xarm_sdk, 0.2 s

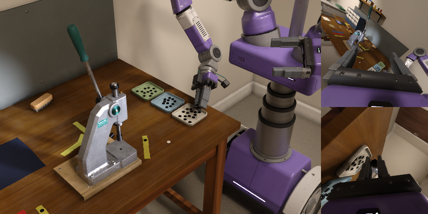R 440 -80 50, 75 46 -47, -6 76 65, 20. L 462 199 361, 60 -79 -7, -72 -58 37, 94. Camera 1369 690 887, -56 -60 -57, -72 69 -2
right.set_servo_cartesian([440.4, -79.5, 49.5, 126.3, 36.8, 145.6])
right.set_gripper_position(181)
left.set_servo_cartesian([461.6, 198.9, 361.3, 100.7, -67.9, 27.4])
left.set_gripper_position(850)

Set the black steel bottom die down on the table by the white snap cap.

right.set_servo_cartesian([440.4, -79.6, 49.4, 118.7, 14.3, 129.5])
right.set_gripper_position(1)
left.set_servo_cartesian([461.5, 199.0, 361.4, 100.7, -67.9, 27.5])
